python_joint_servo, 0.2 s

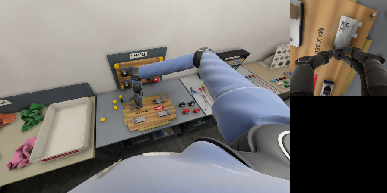R joints 78 28 -105 105 -73 -16 150, 654 -73 63, 1 0 -100, 96 28 1, 24, tips 0 -24 176, 15 21 177, -15 24 177. Torso joints 858. Camera 131 -21 866, 59 -13 -79, -22 -98 0
arm.servo_j([1.369, 0.494, -1.829, 1.837, -1.274, -0.275, 2.614])
arm.gripper.move(0.024)
arm.move_thumb(0.000, -0.024, 0.176)
arm.move_index(0.015, 0.021, 0.177)
arm.move_middle(-0.015, 0.024, 0.177)
torso.move(0.858)

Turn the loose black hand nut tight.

arm.servo_j([1.398, 0.486, -1.867, 1.841, -1.252, -0.258, 2.260])
arm.gripper.move(0.025)
arm.move_thumb(0.000, -0.025, 0.176)
arm.move_index(0.015, 0.023, 0.177)
arm.move_middle(-0.015, 0.024, 0.178)
